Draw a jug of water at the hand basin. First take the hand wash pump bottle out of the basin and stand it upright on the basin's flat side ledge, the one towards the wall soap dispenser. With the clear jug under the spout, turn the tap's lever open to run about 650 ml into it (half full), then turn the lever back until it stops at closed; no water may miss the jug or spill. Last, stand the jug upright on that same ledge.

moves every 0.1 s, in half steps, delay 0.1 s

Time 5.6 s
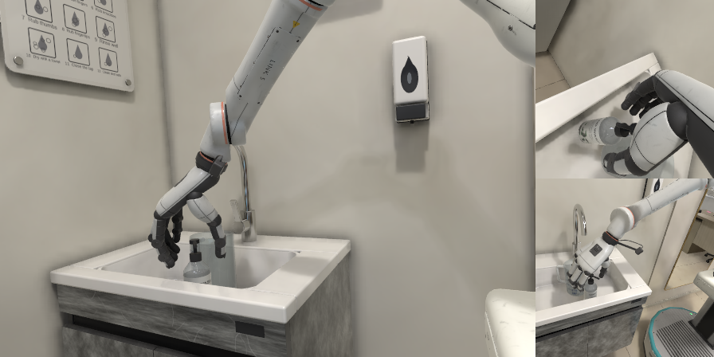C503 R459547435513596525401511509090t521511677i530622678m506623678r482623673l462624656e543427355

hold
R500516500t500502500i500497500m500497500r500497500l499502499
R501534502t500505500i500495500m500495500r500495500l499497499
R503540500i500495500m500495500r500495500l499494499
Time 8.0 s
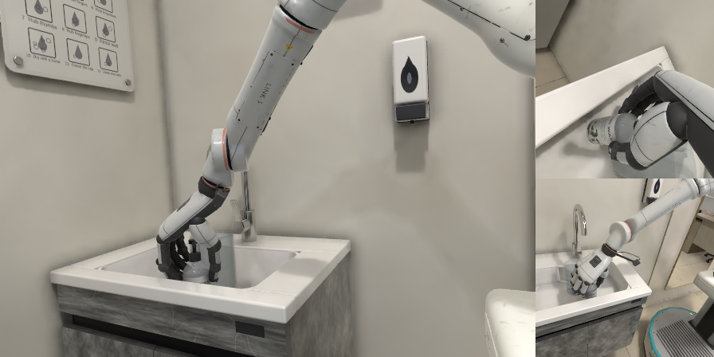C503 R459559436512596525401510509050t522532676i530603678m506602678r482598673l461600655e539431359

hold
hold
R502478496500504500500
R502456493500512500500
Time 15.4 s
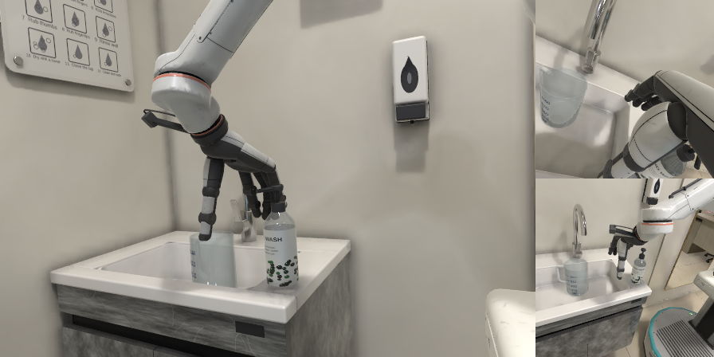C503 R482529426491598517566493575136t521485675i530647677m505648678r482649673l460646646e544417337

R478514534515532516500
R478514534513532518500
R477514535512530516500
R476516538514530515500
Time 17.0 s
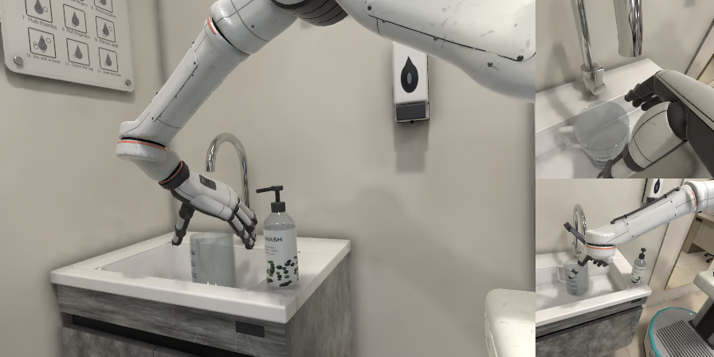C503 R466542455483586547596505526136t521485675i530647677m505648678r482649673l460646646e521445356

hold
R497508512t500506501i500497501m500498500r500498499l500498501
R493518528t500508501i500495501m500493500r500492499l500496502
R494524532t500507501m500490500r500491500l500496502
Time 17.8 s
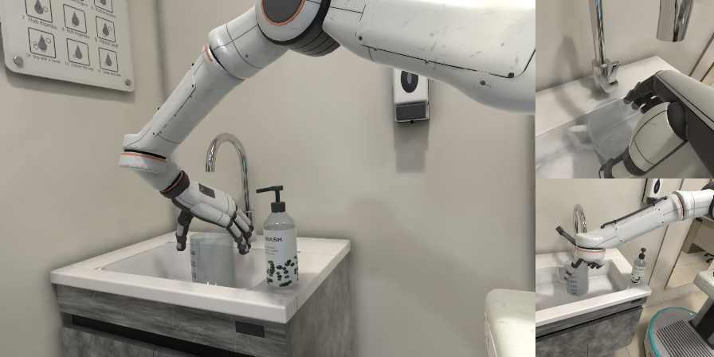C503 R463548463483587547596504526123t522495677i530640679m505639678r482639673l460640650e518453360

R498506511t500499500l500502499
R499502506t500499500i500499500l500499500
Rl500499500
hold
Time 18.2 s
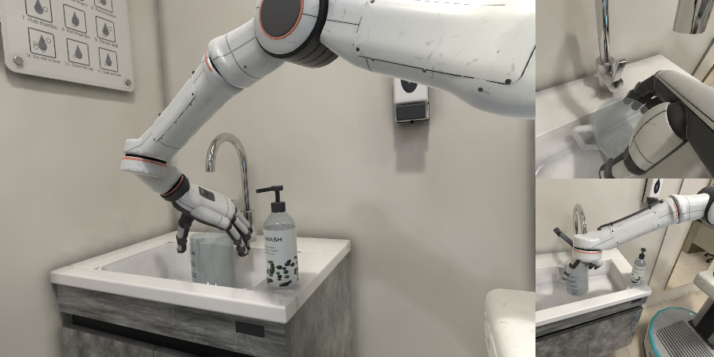C503 R463549465483587547596504526122t522495677i530638679m505639678r482639672l460639650e518456362

hold
Rt500505500i500497500m500495500r500494500l501488505
Rt500510500i500491500m500489500r500488500
Rt500511500i500490500m500489500r500487500
Rt500509500i500491500m500495500r500495500
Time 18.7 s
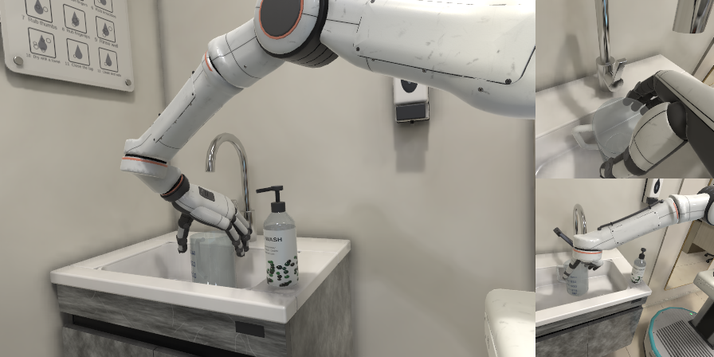C503 R463549465483587547596504526112t522501677i530633679m505633678r482632672l461629654e518456362

Rt500501500i500502500m500499500l500502500
Rt500509500i500500501m500497499
Rt500517501i500495501m500495500
Rt500518500i500492500m501493499
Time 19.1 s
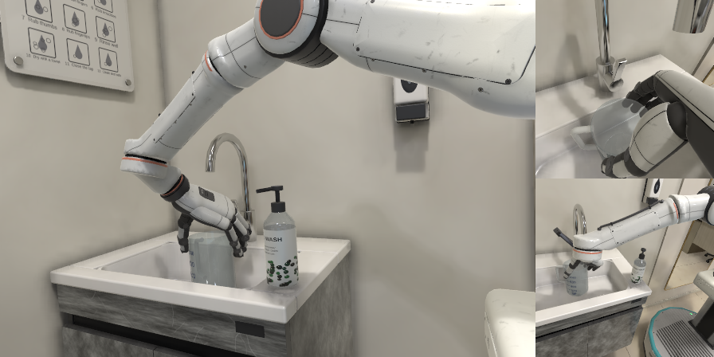C503 R463549465483587547596504526104t522505677i530630679m505631678r482627672l461629654e518456362

Rt500518500i500491500m501490500r500499500l499501500
Rr500498500
Ri500491500l499500500
Rl500499500
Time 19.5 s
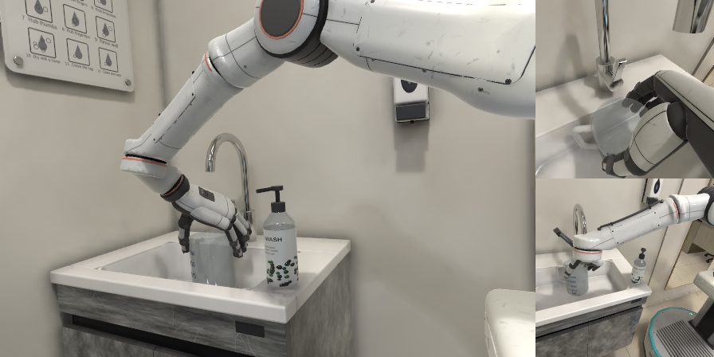C503 R463549465483587547596504526102t522507677i530629679m506631678r482626672l461628655e518456362

hold
R504490495
R506476488
R510470477
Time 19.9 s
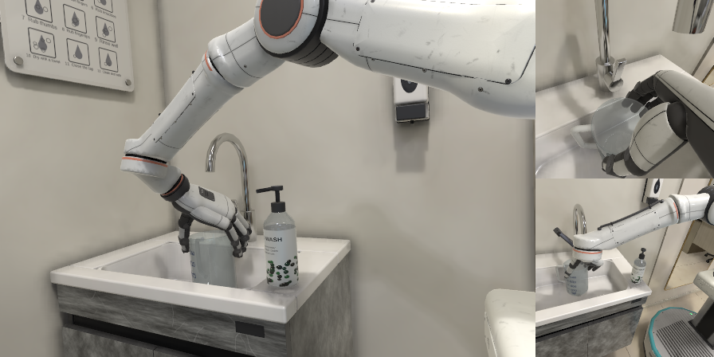C503 R463548465483587547596504526102t522507677i530629678m506631678r482625672l461627655e518454361

R516480465
R518496461
R516506468
R510512480
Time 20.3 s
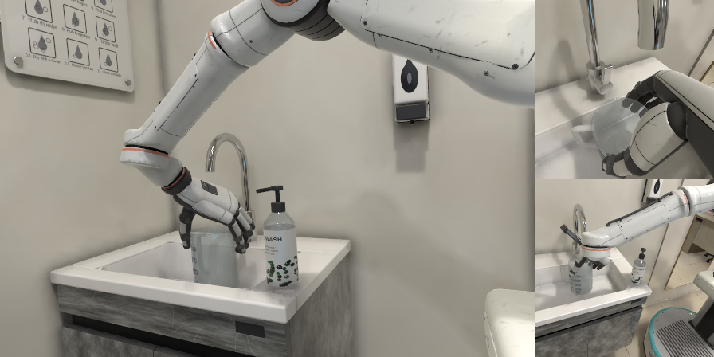C503 R466546458483586547596505527102t522507677i530628678m506631678r482625672l461627655e521447357

R504516489
R502512496
R502504499
hold
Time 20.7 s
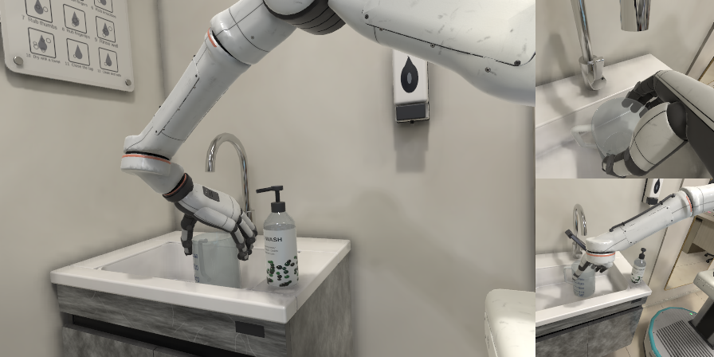C503 R467549456483586547596505526102t522507677i530628678m506631678r482625672l461627655e520447357

hold
Rt500509500i500496500m500495500
Rt499500500i500499500m500499500
Rt500499500i500501500m500501500r500501500l500501500
Rt500499500i500502500m500502500r500502500
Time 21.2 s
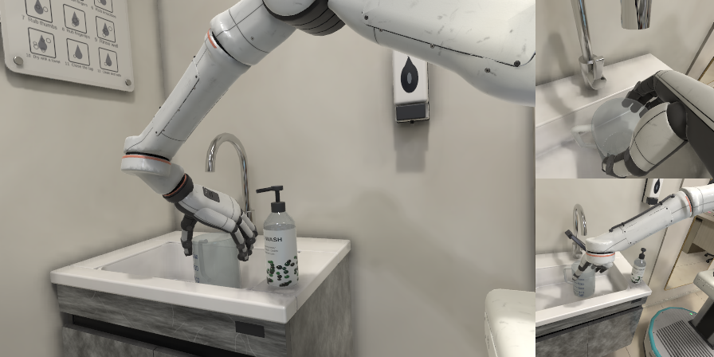C503 R467549456483587547596504526103t522506677i530629678m506631678r482625672l461627655e520447357

Rt501499500i500503500m500503500r500503500l500502499
Rt500498500i500503500m500503500r500504500l500503499
Rt500490500i500508500m500508500r500513500l500511496
Rt500489500i500508500m500509500r500513500l500512495
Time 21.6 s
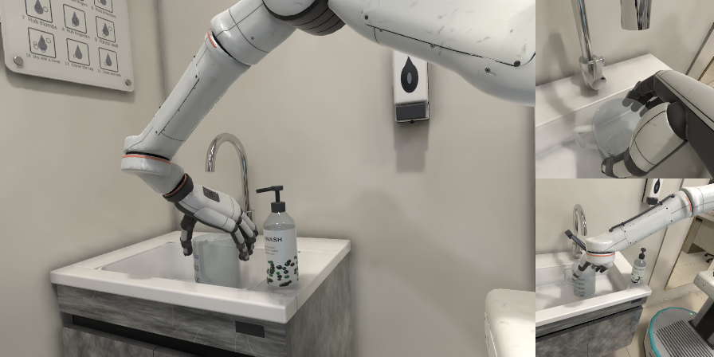C503 R467549456483587547596505526108t522504677i530632678m506634678r482628673l460630654e520447357

Rt500491500i500506500m500506500r500510500
Rm500501500
R502494496
R503484490
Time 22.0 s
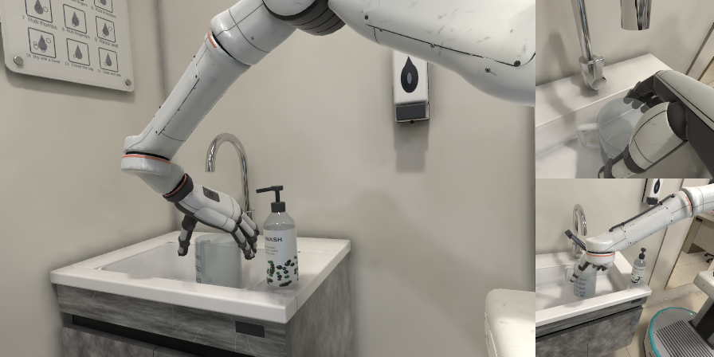C503 R467549456483587547596504526129t521492677i530641678m505642678r482642673l460641649e520447357

R507470482
R512456476
R512452476
R508462481
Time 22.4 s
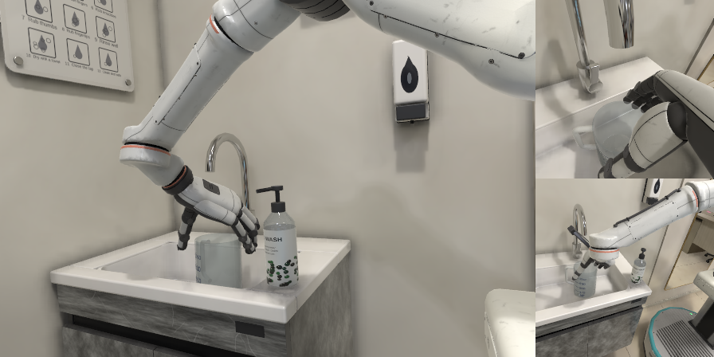C503 R468542452483586547596505527129t521492677i530641678m505642678r482642673l460641649e523440353

R506480488
R501492494
hold
R502498499
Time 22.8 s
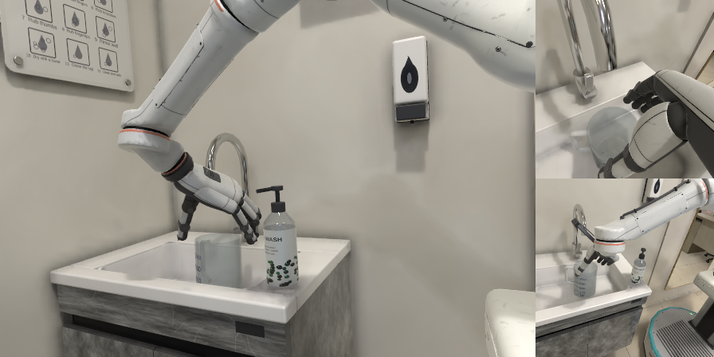C503 R469538450483586547596505526129t521492677i530641678m505642678r482642673l460641649e524439352

hold
R508490504500498500500t500505500i499495500m500495500r500495500l500496502
R518480511498494501500t500510500i499490500m500490500r500489500l500491504
R528472517500488503500t500510500i500489500m500489500r500488500l500490504
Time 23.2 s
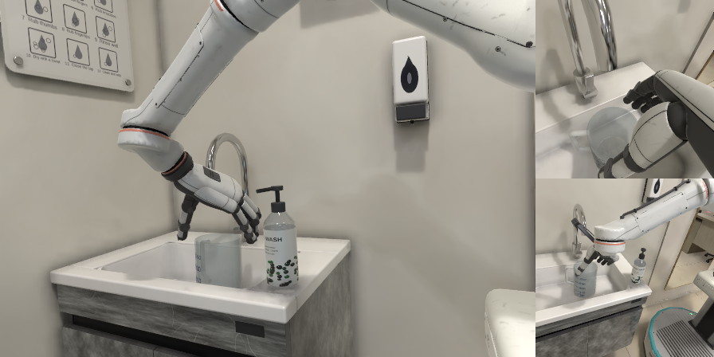C503 R469537450483587547596504527126t521493677i530639678m506640678r482641673l460641649e525438352

R532470519499484506500t500510500i500490500m500489500r500488500l501491504
R529472518498482504500t500510500i500490500m500488500r500488500l501492502
R526476518498480504500t500509500i500490500m500488500r500488500l500489501
R525478519498480504500t500509500i500490500m500488500r500488500l500486501
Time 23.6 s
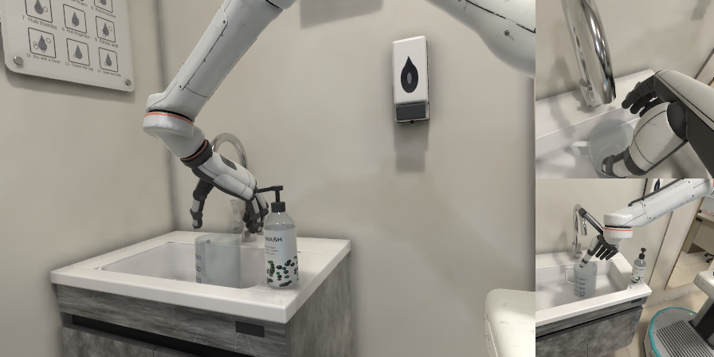C503 R474532454475586544592507537097t522507677i530624678m506625678r482624673l461628654e533430351

R527478519499480506500t500509500i500489500m500488500r500488500l500488500
R525480519499480506500t500509500i500489500m500487500r500488500l500488500
R526482521500480503500t500509500i500488500m500487500r500488500l500489500
R528480524500480503500t500510500i500487500m500487500r500489500l500489500
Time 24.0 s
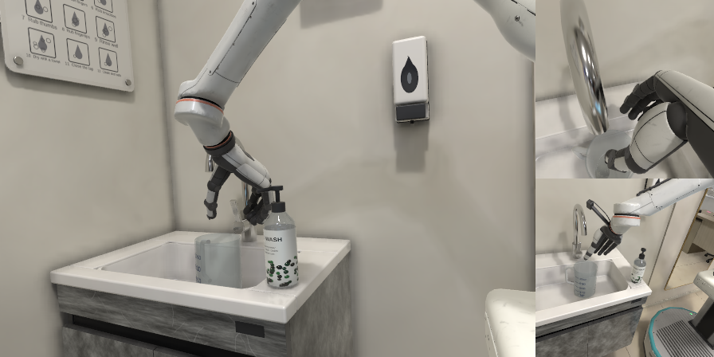C503 R479528458465586538585511551070t522518677i530610678m506609678r482608673l461610655e541424349

R527480525499482506500t500510500i500494500m500494500r500495500l500495500
R528480527498482504500t500511499i500494499m500496499r500497500l500497500
R529480528500484503500t500502499m500498499
R527482525500490503500t500506498i500493499m500497499
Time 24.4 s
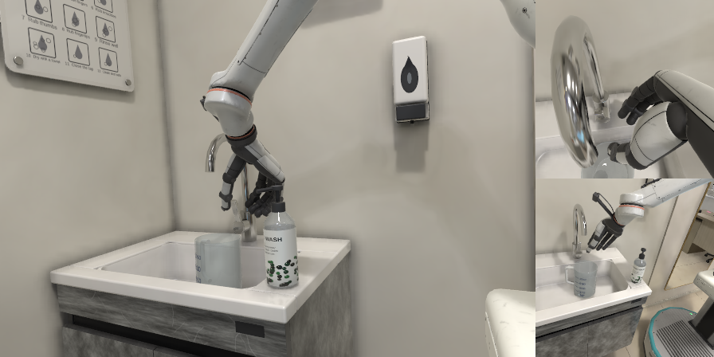C503 R484524464458585532576514563046t522531677i530599678m506597678r482598673l461601655e548421349

R521484521500494503500t500503500i500499500m500500501r500499500
R514488515m500501501
Rt500498501i500501501m500501500
Rt500506499i500497500m500498499
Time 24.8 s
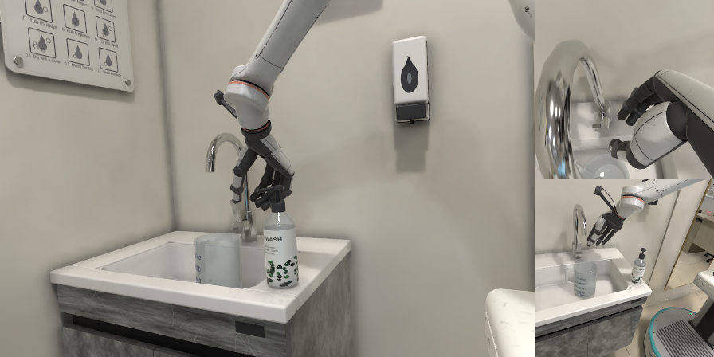C503 R488521469455584529572515568039t522535676i530595678m506596678r482597673l461600655e552419350

Rt500502500i500501500m500500499
hold
Ri500502500m500501500
R500500500t500501500i500497500m500498500r500497500l500497500
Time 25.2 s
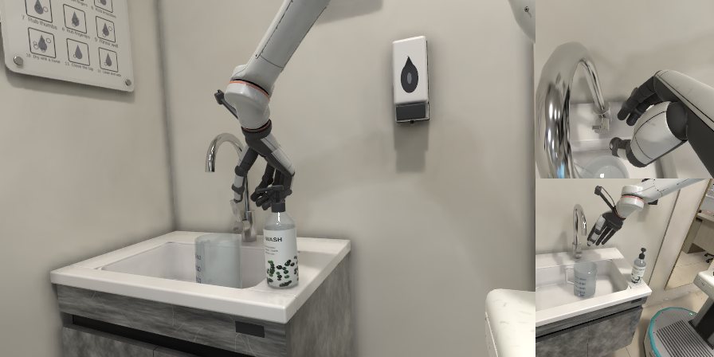C503 R488521469455584529572515567037t522538676i530596678m506596677r482597673l461600655e552419350

R489504508t500504500i500496500m500496500r500495500l500495500
R479510519i500496500r500495500l500495500
R474512522t500503500i500496500m500496500r500496500l500496500
R477510520t499503500m500497500l500497500
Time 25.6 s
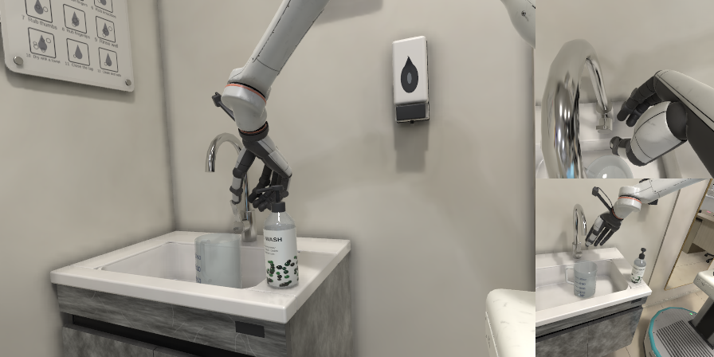C503 R486522471455584529572515567031t522540676i530592678m506593677r482592673l461596655e550421352

R479508516t500502500i500499500m500500501
R482506513t501511498i500495499m500499500
R487504510t500501500i500499500m500501500
R492502506t500507498i500496499m500497499
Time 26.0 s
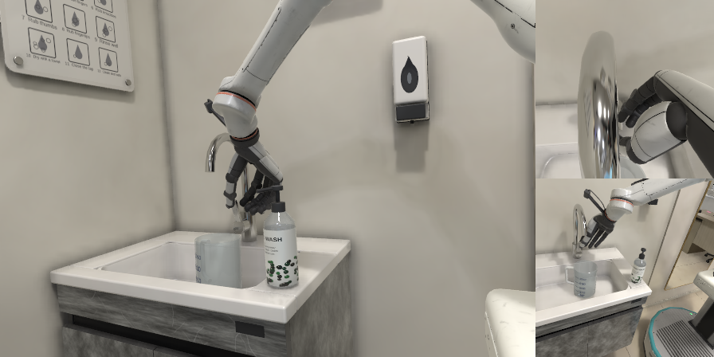C503 R480525475455585529572515567020t522548675i530587677m506590678r482590673l461593655e545426357

R496500501t499496501i500502500m500499500
hold
Ri500502501
R502498499i500501501
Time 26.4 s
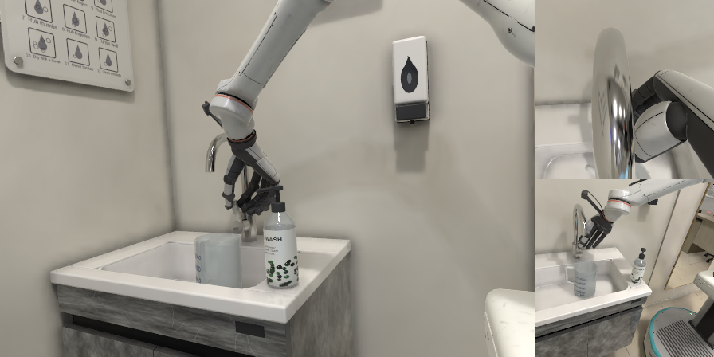C503 R479525476455584529572515567022t521546676i530588677m506589677r482590673l461593655e545427357

Rt500502500i500499500m500498500r500497500l500497500
Rt500504500i500495500m500496500r500495500l500495500
Rr500495500l500495500
Rt500503500i500495500m500496500r500495500l500494500
Rt500503500i500495500m500496500r500495500l500494500
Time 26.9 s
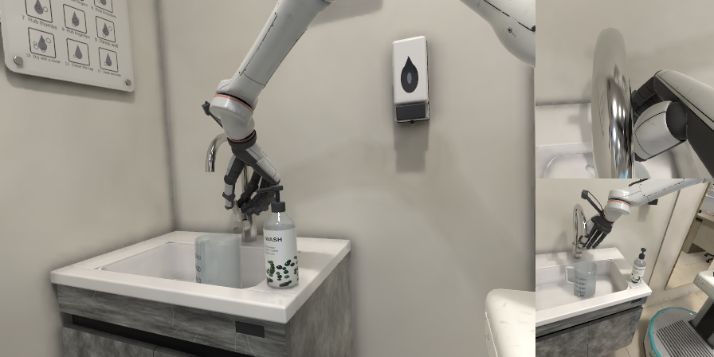C503 R479525476455584529572515567016t521548676i530585678m506586677r482585673l461587655e545427357

Rt500503500i500495500m500496500r500495500l500494500
Rt500503500i500495500m500496500r500495500l501494500
Rt500504500i500500499m500496500r500495500l501495500
Rt500504500m500496500r500495500
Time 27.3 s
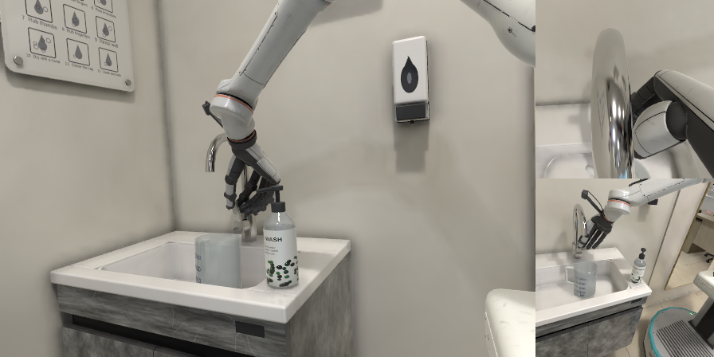C503 R480525476455584529572515567008t521551676i530581679m506580678r482579673l461579655e545427357

Rt500499500m500496500r500496500
Rm500496500
Rt500504499i500499500m500500499r500501500l500501500
Rt501515496i500494498m500499499
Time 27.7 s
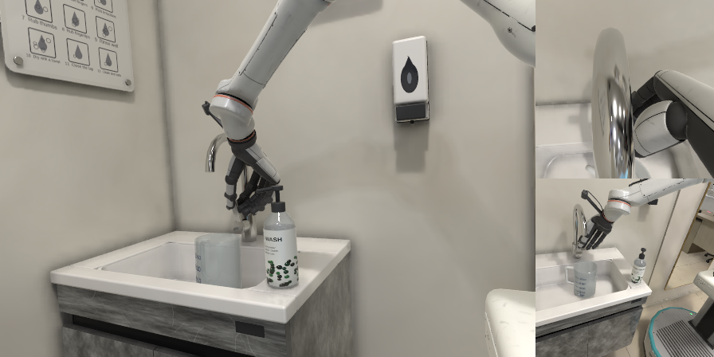C503 R479525476455584529572515567006t521551677i530582678m506575678r482574673l461577655e545427357

Rt502521493i499490497m500498498
Rt502515495i499493497m500498499
Rt502515495i499491497
Rt503517494i500489496m500499500
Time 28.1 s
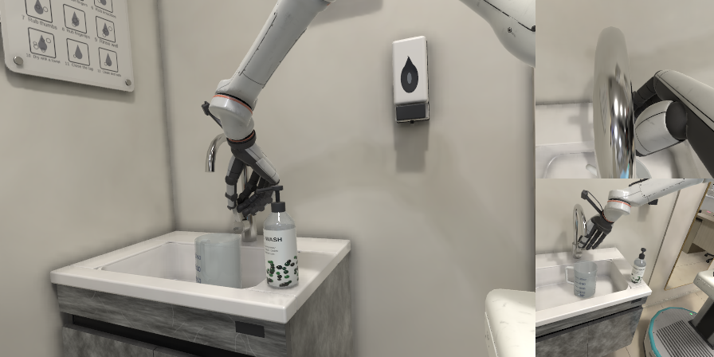C503 R479525476455584529572515567000t520556676i530582678m506574676r482576673l461578655e545427357

Rt504520493i500488496m500498499
Rt504522492i499487495m500498499
hold
R516498495i499486495m500498500r500499500l500499500
R530500487
R539506483
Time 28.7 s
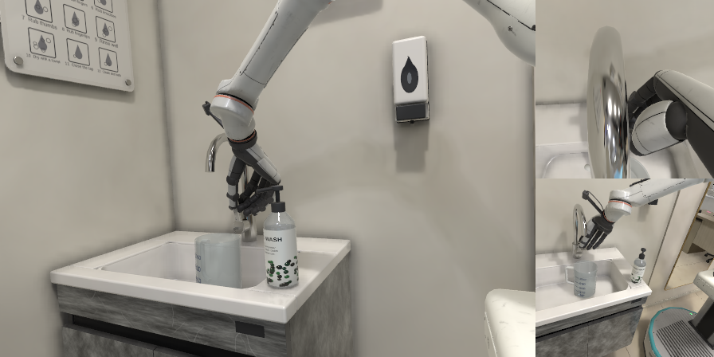C503 R481526475455584529572515568000t520557675i530581677m506572675r482575673l461578655e545426357

R544512482t505522492i498485495r500499500
R544518482
R539522483
R534524485
